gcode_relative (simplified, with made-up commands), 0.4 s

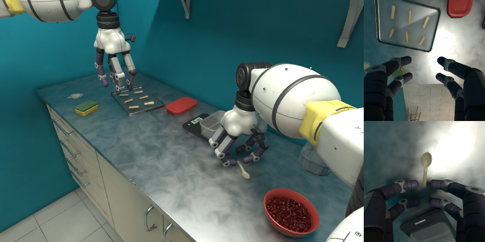R 833 -116 -3, 0 0 -100, -83 56 0, 27, tips 29 -26 210, 29 26 210, -29 26 210, -29 -26 210. L 713 443 169, 0 0 -100, -6 -100 0, 78, tips 29 51 234, 29 -52 235, -29 -52 234, -29 52 234. Camera 223 -358 577, 63 54 -55, 66 -75 3

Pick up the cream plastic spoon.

T1 G91 G1 X0.0 Y0.0 Z0.0 A0.0 B0.0 C0.0 S16.0
T1 M100 (thumb) 0.0 6.1 0.0
T1 M100 (index) 0.0 -7.2 -0.6
T1 M100 (middle) 0.0 -8.2 -0.7
T1 M100 (ring) 0.0 7.8 -0.6
